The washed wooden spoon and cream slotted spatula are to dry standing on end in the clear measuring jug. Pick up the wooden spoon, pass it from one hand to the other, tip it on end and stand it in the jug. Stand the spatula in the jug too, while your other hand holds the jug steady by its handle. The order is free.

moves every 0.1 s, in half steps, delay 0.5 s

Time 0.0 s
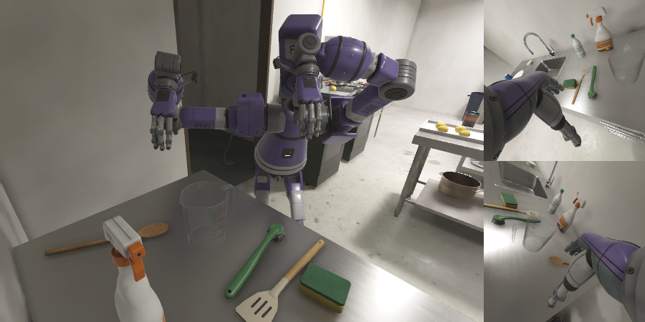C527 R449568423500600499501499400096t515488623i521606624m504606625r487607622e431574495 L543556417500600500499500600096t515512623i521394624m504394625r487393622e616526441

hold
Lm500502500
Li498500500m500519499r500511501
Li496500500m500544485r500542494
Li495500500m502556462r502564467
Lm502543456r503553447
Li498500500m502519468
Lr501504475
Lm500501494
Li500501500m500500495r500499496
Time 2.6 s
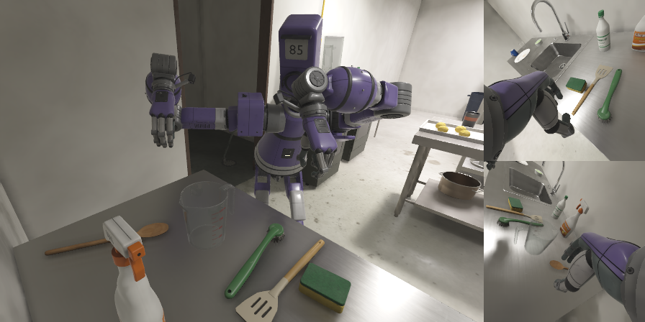C527 R449568421501600496510496401047t515517624i521577625m504579625r488577622e431575495 L544577385492600503468494594020t517478607i517428608m506456574r490460566e611539432

R500500496497494499500 L502554467500480496500i500499500
R500500496497494499500 L501554471500480494500
R499500496497494499500 L500556474501480491500e456544492
R500500496498494501500 L500554478501480491500e457546494
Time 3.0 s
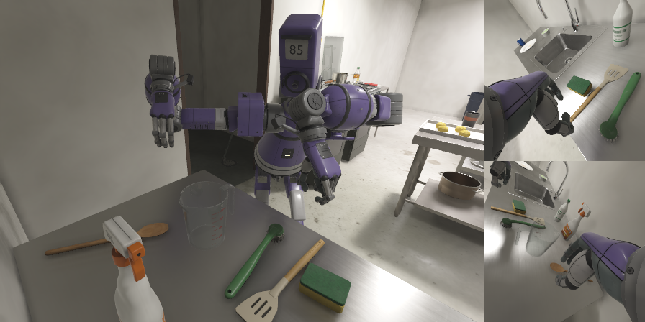C527 R449569420501600494516494401026t516530623i521569625m504575625r488576622e431575495 L544588375492600504454493589018t517476606i517431608m507456574r490460566e605545429

R500500496498494501500 L500558485499482492500
R500500496497494499500 L500558489499484492500
R499502496497496499500e500500500 L500560494499486492500e470546499
R499502498498498501500e500500500 L499558496e483550496
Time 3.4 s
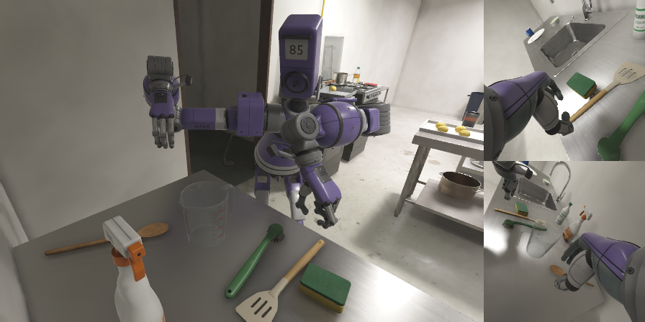C527 R449569419502600492520492402042t514519624i521575625m504575625r488576622e431576495 L545599368496600503441495580017t517476606i517431607m506456574r490460566e597552427

Re500502500 L501548497499496498500e495532498
L502532499e495516498
L500518500e497508499
L498508501e499508498
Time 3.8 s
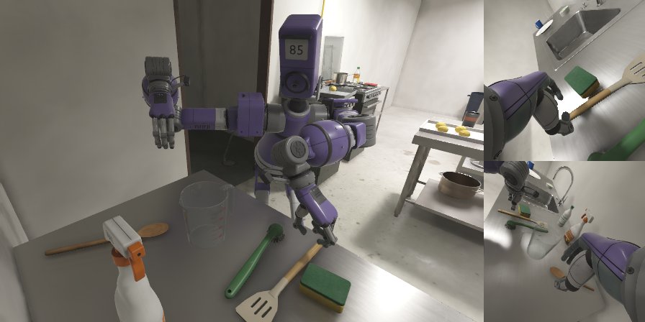C527 R449569418502600491524491403042t514518624i521575625m504575625r488576622e431576495 L545612365501600504430498572017t517476606i517431607m506456574r490460566e589561426

Le502504499
hold
hold
L500504500
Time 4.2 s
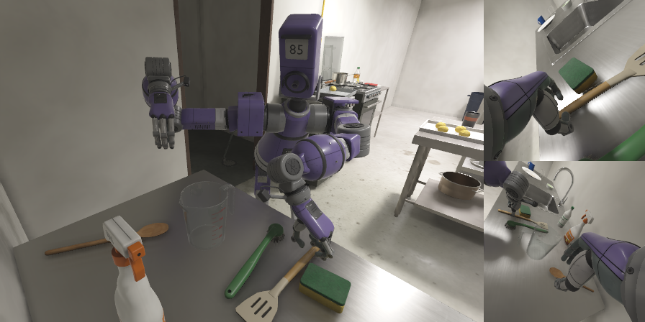C527 R449569418501599490524490404042t514518624i521575625m504575625r488576622e431576495 L545620364503600503428500570017t517476606i517431607m506456574r490460566e586568426

L500508500499500498500
L499510498
L499512498
L500512500
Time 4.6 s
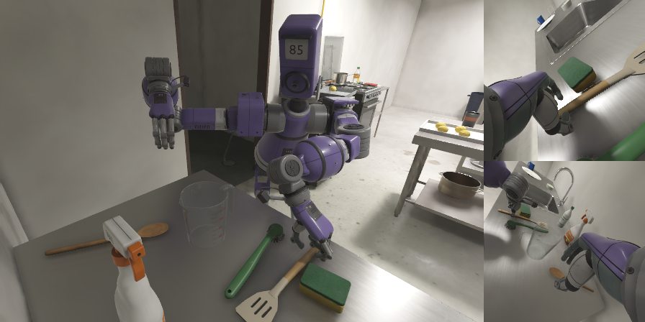C527 R449569418501600490524490404042t514518624i521575625m504575625r488576622e431576495 L545621364503600503428500570017t517476606i517431607m506456574r490460566e586569426

L502512499
L502512499
L500512500
L500512500e502516499
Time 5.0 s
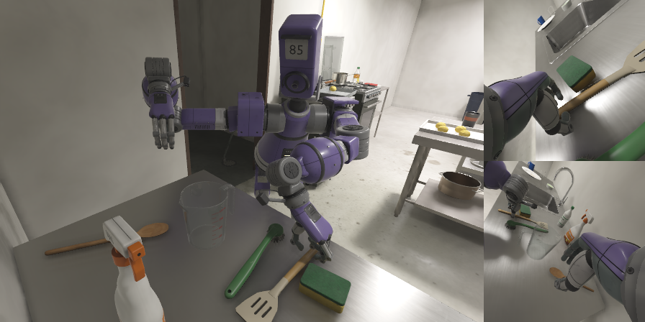C527 R449569418501600490524490404042t514518624i521575625m504575625r488576622e431576495 L545622364504600503428500570017t517476606i517431607m506456574r490460566e586569426

L500512500e502518499
L500512500e500514500
L500500500e500498500
hold
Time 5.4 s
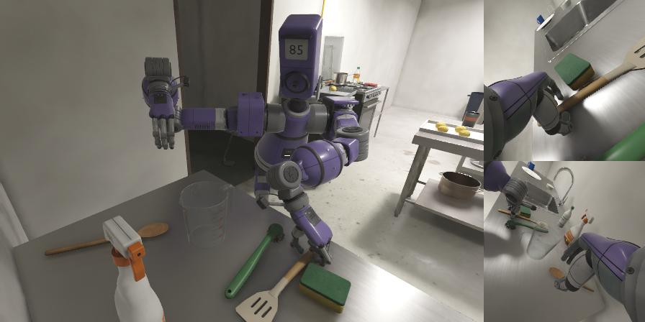C527 R449569418501600490524490404042t514518624i521575625m504575625r488576622e431576495 L545625364503600503428500570017t517476606i517431607m506456574r490460566e586571425

hold
hold
Li499499501
hold
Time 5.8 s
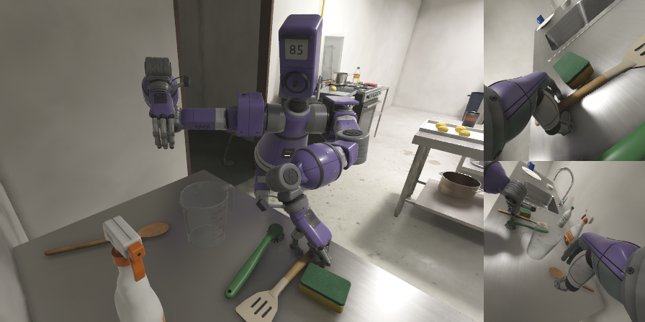C527 R449569418501599490524490404042t514518624i521575625m504575625r488576622e431576495 L545626364503600503428501570017t517476606i517431607m506456574r490460566e586573425

Lt501496500i500503501
Lt501495500i501504501
Li501505500
Li500505500
L498502501i500505500
Lt500499500i500505500
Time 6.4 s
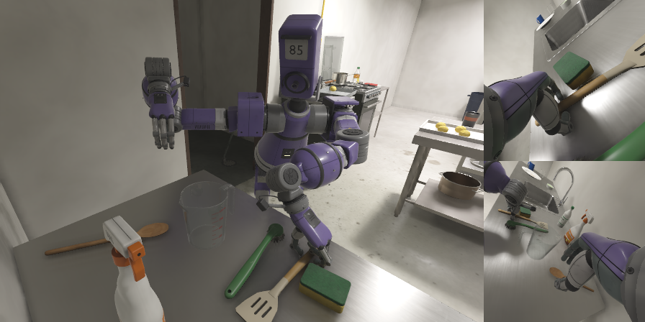C527 R449569418501600490524490404042t514518624i521575625m504575625r488576622e431576495 L545626364503600503428500570017t517476606i517431607m506456574r490460566e586573425

Lt500498500i501505500
Lt500497500i501505500
Lt500500499i500501500
Lt501493496i501507496m500500498r500500498
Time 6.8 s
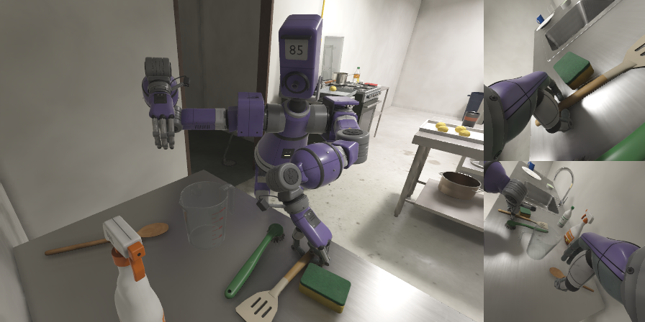C527 R449569418501600490524490404042t514518624i521575625m504575625r488576622e431576495 L545626364503600503428500570009t518471606i518436608m506456574r490460566e586573425

Lt501485492i502513492m500500497r500500497
L500502500t502481491i503516490
L500502500t502483492m500500497r500500497
Lt502483492i504517491m500500497r500500497
L500502500m500500497
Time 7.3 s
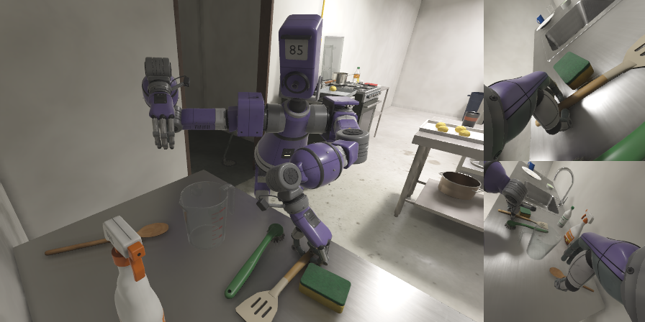C527 R449569418501600490524490404042t514518624i521575625m504575625r488576622e431576495 L545626364503600503428500570007t518470607i518440608m506456574r490460566e586573425

Lm501500497r500500497
Lm500500497
Lm500500497r500499497
hold
